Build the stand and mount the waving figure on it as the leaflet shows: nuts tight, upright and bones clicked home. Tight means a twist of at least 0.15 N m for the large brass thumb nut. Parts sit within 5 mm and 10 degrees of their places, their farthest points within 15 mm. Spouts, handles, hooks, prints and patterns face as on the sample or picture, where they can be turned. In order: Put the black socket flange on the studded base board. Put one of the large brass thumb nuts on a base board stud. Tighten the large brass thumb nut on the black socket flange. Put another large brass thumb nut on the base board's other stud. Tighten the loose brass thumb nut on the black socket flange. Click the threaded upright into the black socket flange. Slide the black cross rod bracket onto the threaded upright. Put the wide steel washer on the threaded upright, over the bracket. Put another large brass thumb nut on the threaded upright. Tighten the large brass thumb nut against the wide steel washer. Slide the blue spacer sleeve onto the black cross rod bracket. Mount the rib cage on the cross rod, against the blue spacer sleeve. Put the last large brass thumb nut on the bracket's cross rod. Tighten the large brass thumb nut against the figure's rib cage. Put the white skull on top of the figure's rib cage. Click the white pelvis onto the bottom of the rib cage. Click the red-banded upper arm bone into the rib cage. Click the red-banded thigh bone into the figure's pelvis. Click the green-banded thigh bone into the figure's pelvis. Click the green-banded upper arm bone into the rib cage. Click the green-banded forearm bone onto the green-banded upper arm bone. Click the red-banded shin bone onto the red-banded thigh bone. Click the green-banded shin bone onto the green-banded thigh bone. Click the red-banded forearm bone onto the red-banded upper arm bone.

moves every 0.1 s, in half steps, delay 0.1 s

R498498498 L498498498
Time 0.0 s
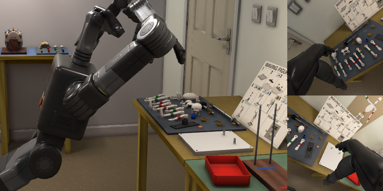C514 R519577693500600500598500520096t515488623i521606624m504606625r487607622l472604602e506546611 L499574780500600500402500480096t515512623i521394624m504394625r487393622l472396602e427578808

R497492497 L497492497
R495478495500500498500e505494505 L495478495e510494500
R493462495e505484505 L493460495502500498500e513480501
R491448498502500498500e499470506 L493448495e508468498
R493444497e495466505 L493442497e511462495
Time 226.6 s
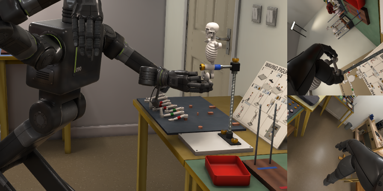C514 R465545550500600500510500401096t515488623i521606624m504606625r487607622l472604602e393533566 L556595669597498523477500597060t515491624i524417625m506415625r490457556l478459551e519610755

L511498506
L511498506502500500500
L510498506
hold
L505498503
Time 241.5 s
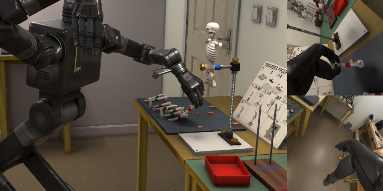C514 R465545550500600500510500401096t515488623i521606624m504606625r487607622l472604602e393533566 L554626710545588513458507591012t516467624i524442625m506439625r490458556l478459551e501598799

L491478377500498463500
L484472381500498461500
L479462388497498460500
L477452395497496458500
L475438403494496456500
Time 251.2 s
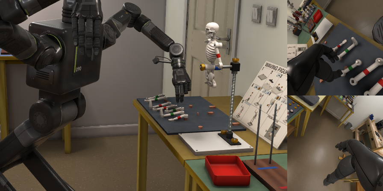C514 R465544550500600500510500401096t515488623i521606624m504606625r487607622l472604602e393533566 L538635768507600501491500600029t515475624i524431625m507431625r490460566l478460559e477545819

L489518545498502511500
L495522522
L497516505
L500506502500500502500
hold
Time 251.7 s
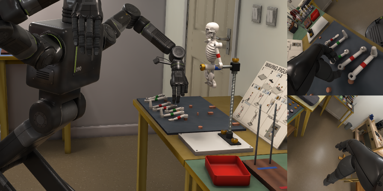C514 R465545550500600500510500401096t515488623i521606624m504606625r487607622l472604602e393533566 L535639776501600500493500600029t515475624i524431625m507431625r490460566l478460559e477547819

hold
hold
hold
L501498496
L503500493
hold
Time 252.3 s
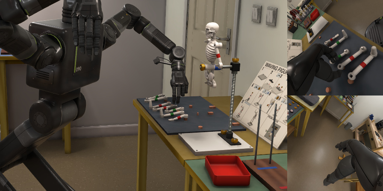C514 R465544550500600500510500401096t515488623i521606624m504606625r487607622l472604602e393533566 L536639776500600500493500600029t515475624i524431625m507431625r490460566l478460559e478548819

hold
hold
L498510500t500498500i500503500m500503500
L498522500t500496500i499502500m500502500
L498528500t500498500i500501500
L500524500t500496499i500502499m500502499
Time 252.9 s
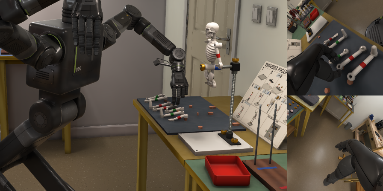C514 R465545550500600500510500401096t515488623i521606624m504606625r487607622l472604602e393533566 L536643776500600499493501600024t515472624i524433625m507433625r490460566l478460559e479550819

L500514500t500501500i500501500m500501500
hold
hold
Lt500499500i500502500m500502500
Lt500496500i500504500m500504500
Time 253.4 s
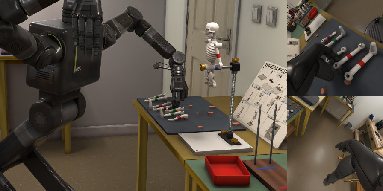C514 R465545550500600500510500401096t515488623i521606624m504606625r487607622l472604602e393533566 L535645776500600499492501600024t515473624i524434625m507434625r490460566l478460559e479551819

Li500504500m500504500
Lt500496500i500504500m500504500
Lt500499500i500505500m500505500
Lt499501500i500505500m500499500
Lt500495499i500501499m499501499
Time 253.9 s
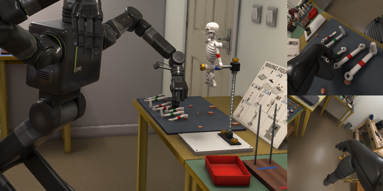C514 R465545550500600500510500401096t515488623i521606624m504606625r487607622l472604602e393533566 L535645776500600499492501600016t515471625i524440626m507439625r490460566l478460559e479551819

Lt501487496i499502498m499504498r500500498l500500498
Lt502481494i499505497m499508497r500500497
Lt502484495i499507498r500500497l501500497
Li499508498r500500497
Lr500500497l501499498
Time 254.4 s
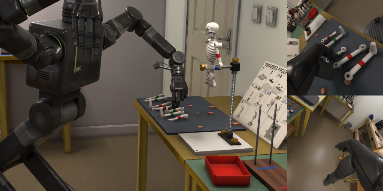C514 R465545550500600500510500401096t515488623i521606624m504606625r487607622l472604602e393533566 L535645776500600500492500600013t515467624i524439625m506439625r490460563l479460556e479551819

Lr500500497l500499498
Lr500500497l500500498
Ll500500498
L500496500r500499497l500499498
L502480498
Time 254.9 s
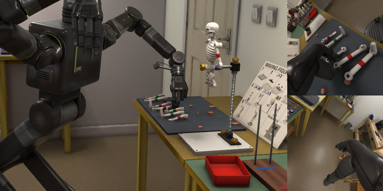C514 R465545550500600500510500401096t515488623i521606624m504606625r487607622l472604602e393533566 L535645776500600499492501600013t515467624i524440625m506439625r490460558l479459553e479550819

L503460495502500498500
L513444475504500491500i498508497r499499499l500499499
L526438451507500486500
L541436424510500479500
L547442406511500475500r500498499
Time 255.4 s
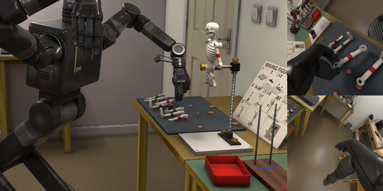C514 R465544550500600500510500401096t515488623i521606624m504606625r487607622l472604602e393533566 L541632767509599504492496600013t515467624i523440625m506439625r490458556l478458551e478546819

L548452391510498473500
L544462384508498472500e545534490
L537474379506498470500e553566488
L531482379505498468500
L527488379503496467500
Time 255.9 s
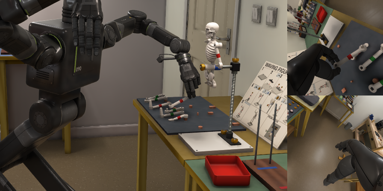C514 R465545550500600500510500401096t515488623i521606624m504606625r487607622l472604602e393533566 L551624738534593512490491599013t515467624i523440625m506439625r490457556l478458551e489561816

L527488379502494465500e563684441
L522490376502494463500
L515490374504494460500
L506492376503494458500
L498490378501494457500
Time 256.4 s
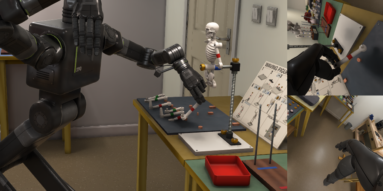C514 R465545550500600500510500401096t515488623i521606624m504606625r487607622l472604602e393533566 L557621706561577516482494598013t515467624i523440625m506439625r490457556l478458551e505601794

L487488384500494453500
L478484392498494451500
L472474400495494448500
L470464408492494446500
L472452418493494448500
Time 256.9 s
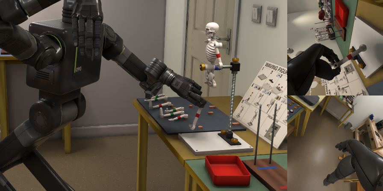C514 R465545550500600500510500401096t515488623i521606624m504606625r487607622l472604602e393533566 L553614678587545518476507597013t515467624i523440625m506439625r490457556l478458551e507621765

L475442426491494449500
L482438436489494451500t501488496i499506498
L489440449490494453500t501490497i499505498m500506497
L498448462491494461500t501491498
L504458472493496467500m500505498e510494469
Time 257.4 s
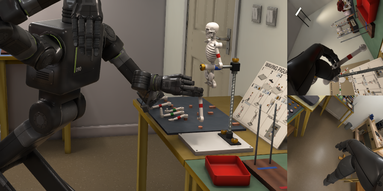C514 R465545550500600500510500401096t515488623i521606624m504606625r487607622l472604602e393533566 L549599662597509522477525594013t515468624i523440625m506440624r490457556l478458551e506626747

L515472486495498479500t501490497e512488489
L525486501497498488500
L520494506
hold
hold
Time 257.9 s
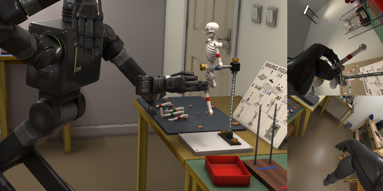C514 R465545550500600500510500401096t515488623i521606624m504606625r487607622l472604602e393533566 L552595660597499523478529593013t515468624i523440625m506439625r490457556l478458551e508624746

hold
hold
hold
L499498506
hold
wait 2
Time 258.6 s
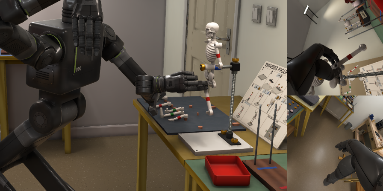C514 R465545550500600500510500401096t515488623i521606624m504606625r487607622l472604602e393533566 L552594661597499523478529593013t515468624i523440625m506439625r490457556l478458551e508624746

hold
L503500503502498498500
L507500505503496497500
L509500504
L511498504
L511498506
L511496506
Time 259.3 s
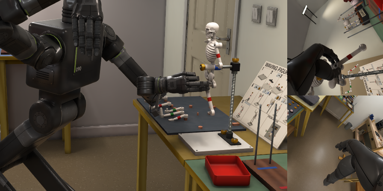C514 R465545550500600500510500401096t515488623i521606624m504606625r487607622l472604602e393533566 L555595661597498525477528593013t515468624i523440625m506439625r490457556l478458551e508623747

L509498504
L509498504
hold
hold
hold
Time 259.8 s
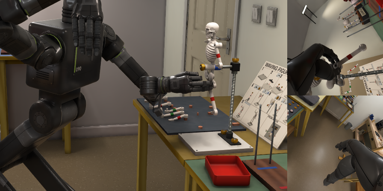C514 R465545550500600500510500401096t515488623i521606624m504606625r487607622l472604602e393533566 L557595662597498525477528593013t515468624i523440625m506439625r490457556l478458551e509623747

L501498504
L505498503498498500500
L513498505i500504499
L518498506
L516498509t501488497m500505498
L514498507t501487496i499505499m500506498
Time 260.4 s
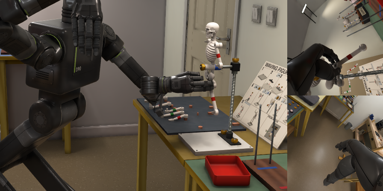C514 R465545550500600500510500401096t515488623i521606624m504606625r487607622l472604602e393533566 L558595662597498525477529593013t515468624i524440624m506440624r490457556l478458551e509623747

L503498505t501485495m500507497
L495498503t501484495i499506498
L496498501
hold
hold
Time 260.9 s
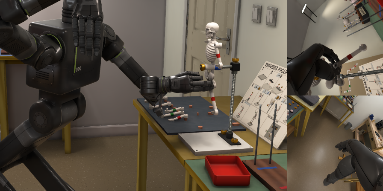C514 R465545550500600500510500401096t515488623i521606624m504606625r487607622l472604602e393533566 L557595662597498525476528593013t515467624i524440625m506440624r490457556l478458551e509623747

L498498502
Li498507498m500508497
Lt502484495
L501498504498500498500t502483495
L510498506496500499500t501486496i499506498m500507497
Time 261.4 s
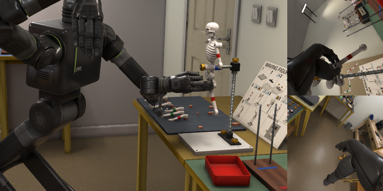C514 R465545550500600500510500401096t515488623i521606624m504606625r487607622l472604602e393533566 L557595662597498525476529593013t515467624i523440625m506439625r490457556l478458551e509623747

L518498508t501489497i499505498m500506497
L518498508t501488496
Lt502486495i499506498m500507497
Lt502484494
Lt502483494i499507498m499508497
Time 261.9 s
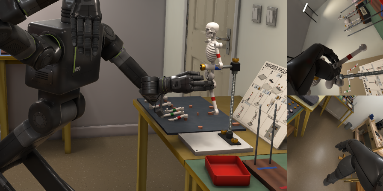C514 R464545550500600500510500401096t515488623i521606624m504606625r487607622l472604602e393533566 L558594662597498525477530592013t515468623i523440624m507440624r490457556l478458551e509623747

Lt502483495
hold
Lt502480493i499509497m500510496
L520500508t503476491i498511496m500512495
L525500511t503475490
L525500511
Lt503474490i499511496
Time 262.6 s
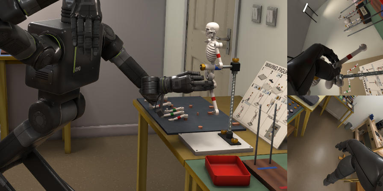C514 R464545550501600500510500401096t515488623i521606624m504606625r487607622l472604602e393533566 L558594662597498524477530593012t515467623i523441624m507440624r490457556l478458551e509623748

hold
hold
L516500507
L507500505t503476491i498510497m499510496e505496497
L498500502
L492500502
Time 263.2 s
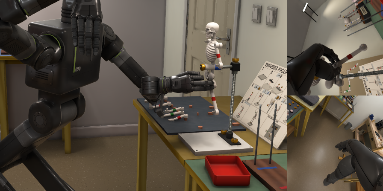C514 R465545550500600500510500401096t515488623i521606624m504606625r487607622l472604602e394533566 L558594662597498525477530592012t515467623i524440625m506440624r490457556l478458551e509623747

hold
Lt502480493i498511496m499510496
L496498501t502479492m499511495
Lt502477491i497512495m499512494
Lt501483494i498509497m500509496
Lt501494498i500503499m500503499
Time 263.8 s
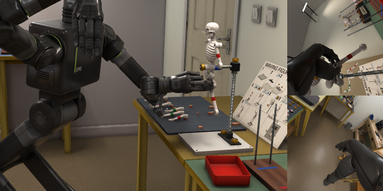C514 R465545550500600500510500401096t515488623i521606624m504606625r487607622l472604602e393533566 L557595662597498526476530592013t515467624i524439625m506439625r490457556l478458551e509623747

Lt501500500i501499500m500499500
Lt500501500i500498500m500499500
Lt500501500i500498500m500498500
Lt500502500i500498500m500498500
Lt500503500i500497500m500497500
Li500498500m500498500
L497498503t500503500i500497500m500498500r500501502l500501501
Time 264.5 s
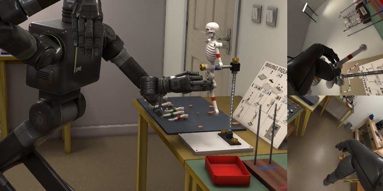C514 R465545550500600500510500401096t515488623i521606624m504606625r487607622l472604602e393533566 L557594662597498525476530592021t515471624i524435625m506435625r490457556l478458551e509623747

L484500500500500502500t500503500i500497500m500497500r500502506l501502505
L469504497501500506500t500503500i500497500r500501504l500501503
L461516507503500516500m501498500r500503504l500502505
L462532523508500529500r500502504l500501504
L475544544511500541500
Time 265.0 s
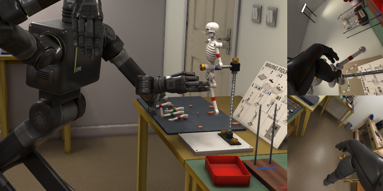C514 R465545550500600500510500401096t515488623i521606624m504606625r487607622l472604602e393533566 L551597662597505525474526593028t515475624i524432625m506432625r490460562l478460556e506626746

L489552560510498547500e493502534
L505552571511496549500r500500502l501500501
L519550576511496551500
L529546584509498549500r500499501
L530540590509498549500r500499501
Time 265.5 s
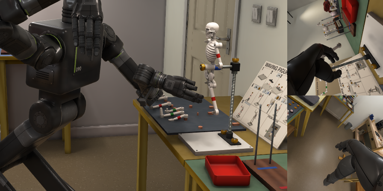C514 R465545550500600500510500401096t515488623i521606624m504606625r487607622l472604602e393533566 L550612679586541529466504594028t515475624i524432625m507432625r490461565l479461559e505625759

L530534598506500548500
L524528601506502546500
L515526607504502544500
L508522613501504543500
L499520619498504539500
